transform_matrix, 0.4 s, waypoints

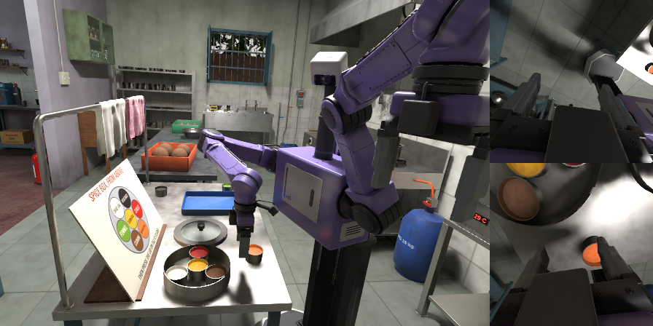R 345 15 87, 1 0 -100, -35 -94 0, 79. L 340 479 453, 0 0 -100, 0 -100 0, 94. Base. Camera 684 663 573, -43 -86 -28, -90 44 6
right matrix: 0.938 -0.347 0.008 0.345 -0.347 -0.938 -0.002 0.015 0.008 -0.001 -1.000 0.087; gripper: 0.079
left matrix: 1.000 0.000 0.000 0.340 0.000 -1.000 0.000 0.479 0.000 0.000 -1.000 0.453; gripper: 0.094
base: 0.000 0.000 0.000

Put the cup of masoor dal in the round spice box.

right matrix: 0.994 -0.110 0.003 0.298 -0.110 -0.994 -0.008 -0.003 0.004 0.008 -1.000 0.082
left matrix: 1.000 0.000 0.000 0.340 0.000 -1.000 0.001 0.479 0.000 -0.001 -1.000 0.453
